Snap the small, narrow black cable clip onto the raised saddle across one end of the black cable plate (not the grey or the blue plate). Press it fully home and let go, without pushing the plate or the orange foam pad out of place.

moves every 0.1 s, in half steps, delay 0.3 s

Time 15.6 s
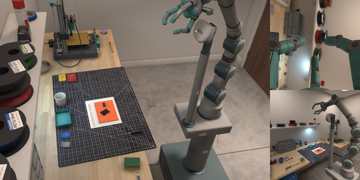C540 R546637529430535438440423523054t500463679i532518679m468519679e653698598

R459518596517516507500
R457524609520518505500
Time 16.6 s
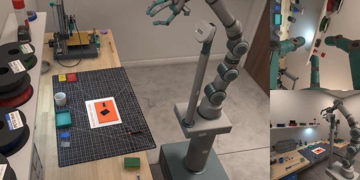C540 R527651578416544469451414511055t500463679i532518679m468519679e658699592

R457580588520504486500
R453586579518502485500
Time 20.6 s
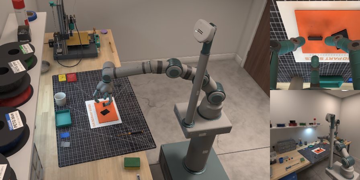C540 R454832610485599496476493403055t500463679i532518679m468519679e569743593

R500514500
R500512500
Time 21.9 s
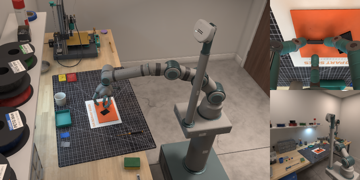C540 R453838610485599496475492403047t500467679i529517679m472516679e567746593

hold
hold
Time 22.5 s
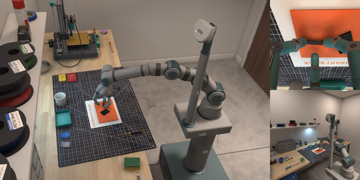C540 R453838610485599496475492403041t500468678i527517678m477513677e567746593

R501490498499498502500
R503482495496492507500
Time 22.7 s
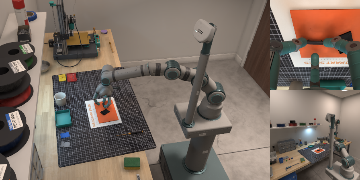C540 R453838610485599496475492403041t500468678i527517679m477513677e567746593

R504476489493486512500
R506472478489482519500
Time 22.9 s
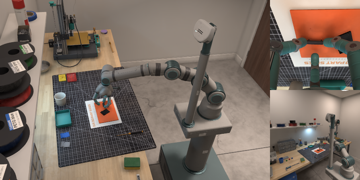C540 R453838610485599496475492403041t500468678i527517679m477513677e567746593

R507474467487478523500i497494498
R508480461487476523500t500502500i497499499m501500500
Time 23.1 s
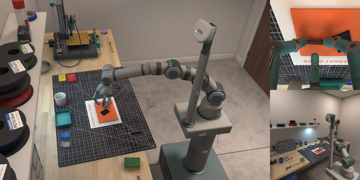C540 R453836609484599495477491403041t500468678i527517679m477513677e568744593

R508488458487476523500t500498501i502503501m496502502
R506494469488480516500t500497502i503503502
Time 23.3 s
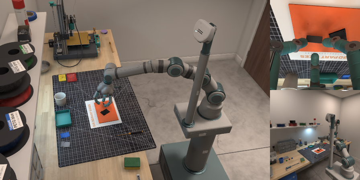C540 R453833607478597491484487402039t500469678i526516678m477513677e572739593

R503496486493490508500
hold
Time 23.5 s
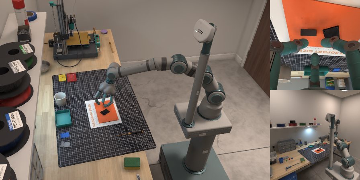C540 R454830602469593482497480402035t500472677i524512677m477513677e576734594

hold
R500500512502504497500t500498500i502501500m498502500
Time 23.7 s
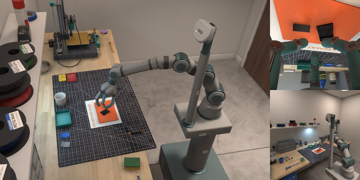C540 R455829598464590476506476403040t500470678i525515678m475514678e579732594

R500500525506508494500t500494500i506503500m494504501
R498502540509512489500i505503500m495503500
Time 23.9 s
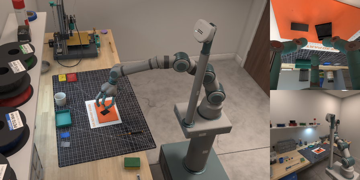C540 R455829597464590474507475403042t500469679i526515679m474515678e579732594

R497506554510514487500
R498512561510516487500
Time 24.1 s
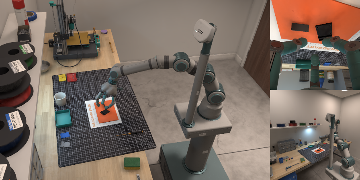C540 R455829598464590475506476403043t500468679i527515679m473515679e579732594

R494516559510516487500
R487518539509512489500
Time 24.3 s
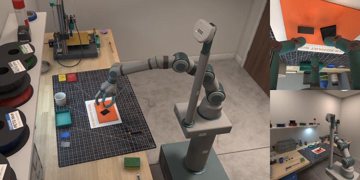C540 R455830603467592480500479402052t500464679i531518679m469518679e578733595

R480514514507508492500
R480508498
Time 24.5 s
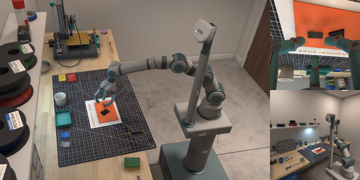C540 R455831610471594485494482402054t500463679i532518679m468518679e575735596

R484502496
R485500494
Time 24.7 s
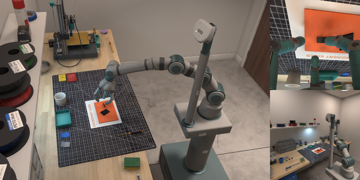C540 R454833614474596488489485402054t500463679i532518679m468518679e572739597

R485500494
R487500495
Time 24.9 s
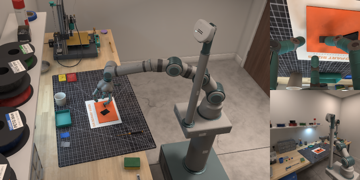C540 R451834615476597491486487402054t500463679i532518679m468518679e570743597

R487498495
R493494496499500497500
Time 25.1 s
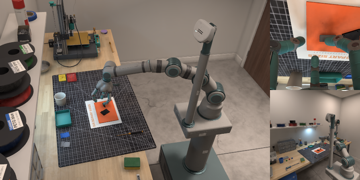C540 R450834614476597491486487402054t500463679i532518679m468518679e568744596

R498486495500500496500
R507484488499500493500
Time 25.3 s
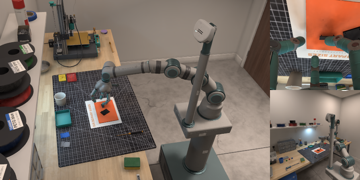C540 R448834614476597491486487402054t500463679i532518679m468518679e567746596

R511484481500500491500
R514490476500500491500
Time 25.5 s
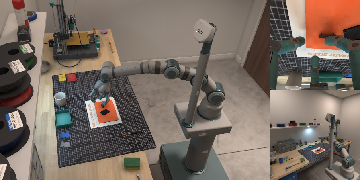C540 R447834613477597491486487402054t500463679i532518679m468518679e566747596

R515496474500500491500
R513498482499500493500
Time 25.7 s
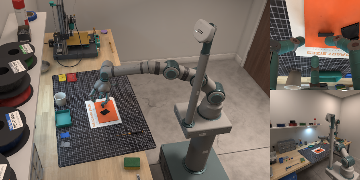C540 R448832612479597491486488402054t500463679i532518679m468518679e566748595

R507500488500500496500
hold
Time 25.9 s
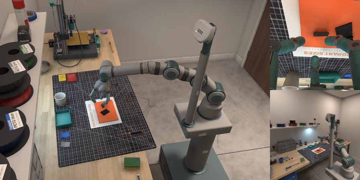C540 R449831610482598491486488402054t500463679i532518679m468518679e566748594

hold
hold
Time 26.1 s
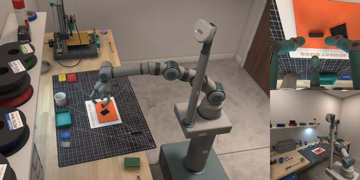C540 R451831607485598491485489402054t500463679i532518679m468518679e566748593

R500512500499500497500
R500522500
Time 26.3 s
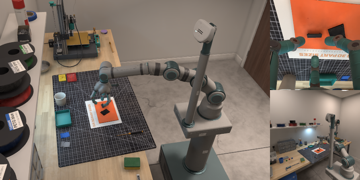C540 R451831606486599491485489402054t500463679i532518679m468518679e565748593

R500524500500498500500
R500518500
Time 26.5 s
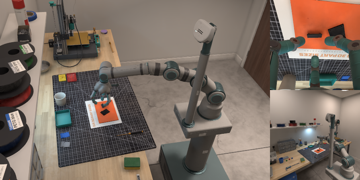C540 R451831606486599491485489402054t500463679i532518679m468518679e565748593

R500516500
R500510500
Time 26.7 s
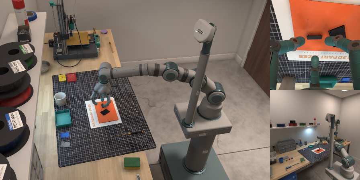C540 R451833606487599491485489402054t500463679i532518679m468518679e564750593

R500506500
R500504500
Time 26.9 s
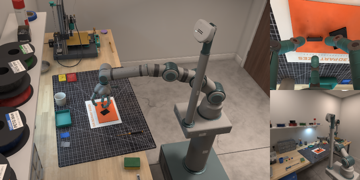C540 R451835606487599491486489402054t500463679i532518679m468518679e564750593

hold
hold
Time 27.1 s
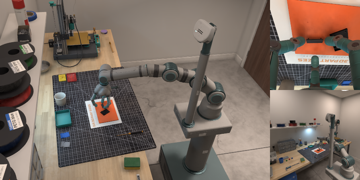C540 R451837606487599491486489402054t500463679i532518679m468518679e564750593

Rt500505500i495497500m504498500
hold
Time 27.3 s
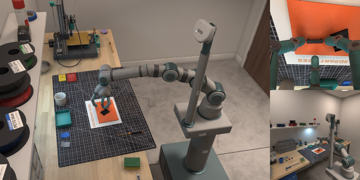C540 R451837606487599491486489402054t500463679i532518679m468518679e564750593

Rt500505500m504498500
Rt500502499i497498498m502499499
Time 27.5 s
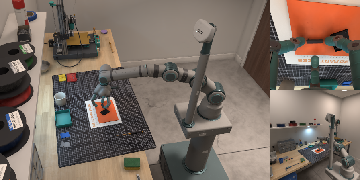C540 R451837606487599491486489402054t500463679i532518679m468518679e564750593

Rt500504498i495497497m503498498
hold
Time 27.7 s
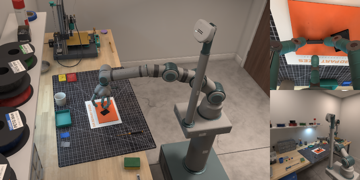C540 R451837606487599491486490402048t500466679i529517679m471517679e564750593

Rt500505498i495496498m503498499
Ri496495499
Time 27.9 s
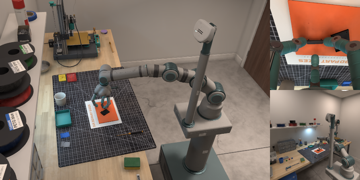C540 R451837606487599491486490402046t500467679i528517679m472516678e564750593

Rt500504499
Ri497494498
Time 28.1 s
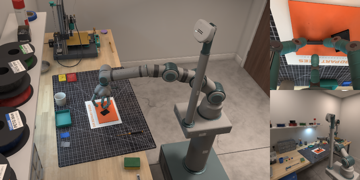C540 R451838606487599491486489402043t500467679i527517678m474515677e564750593

hold
hold
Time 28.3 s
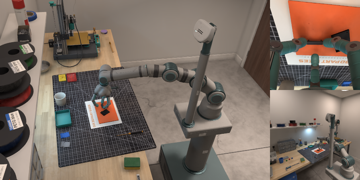C540 R451838606487599491486489402042t500468678i526517678m476514677e564751593

hold
hold
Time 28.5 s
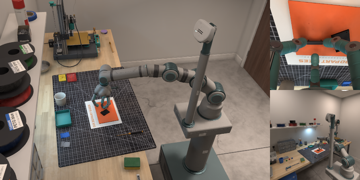C540 R451838606487599491486489402041t500468679i526517679m476514677e564750593

R500496500
R500492500499500502500
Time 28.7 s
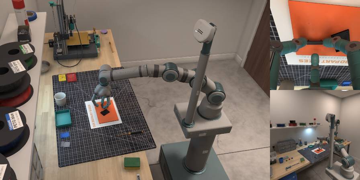C540 R451837606487599491486489402041t500468679i527517679m476514677e564750593

R502482497496494507500
R507476492493488512500
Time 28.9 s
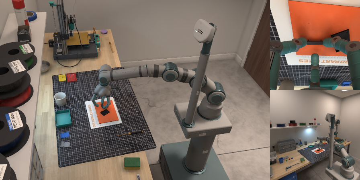C540 R451837606487599491486489402041t500468679i527517679m476514677e564750593

R509474484490486517500
R512474475486484520500
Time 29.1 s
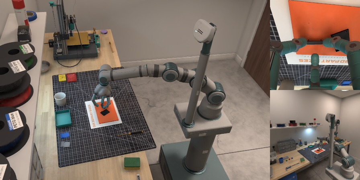C540 R451837606486599491486489402042t500468679i527517679m476514677e564750593

R512478470485482522500
R513486466485480522500
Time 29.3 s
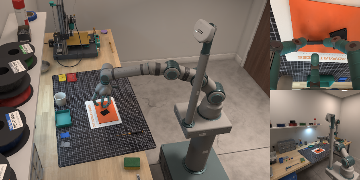C540 R452834605482598488491486401042t500468679i527516679m476514677e567746593

R512494463485480522500
R511498465485480522500
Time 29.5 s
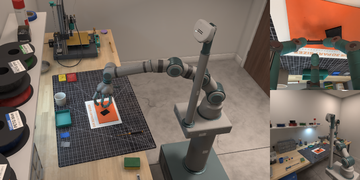C540 R452832603477596483496482402042t500468679i527516679m476514677e571740594

R510504471485480522500
R510508478485482522500
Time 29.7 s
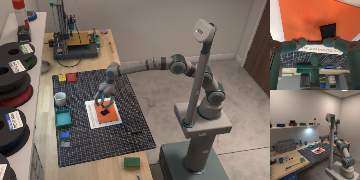C540 R454830598469592474508476403042t500468679i527516679m476514677e575735595

R509512484488486516500i498494498
R506512490491490511500
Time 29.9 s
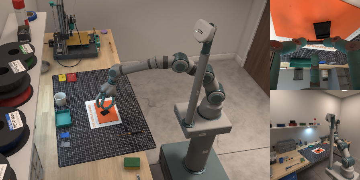C540 R454829595465588469515472405042t500468679i527516679m476514677e578733595

R503510495494494506500
R500506500498498503500
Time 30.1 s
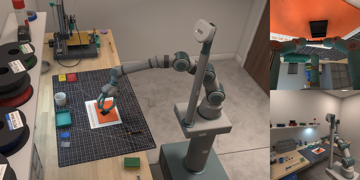C540 R455830591459582460526468409042t500468679i527516679m476514677e580732597

R500502500
hold
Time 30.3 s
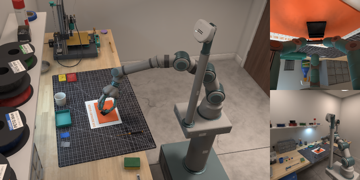C540 R456831590458580457530467411042t500468679i528516679m476514677e580732598

hold
R499500497497500498500
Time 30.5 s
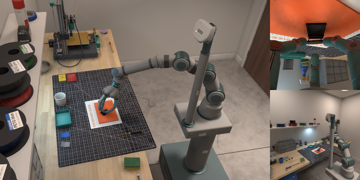C540 R456832589457578455533467412042t500468679i528516679m476514677e580732598

R498502496495502497500
R499506497495502497500i495495498
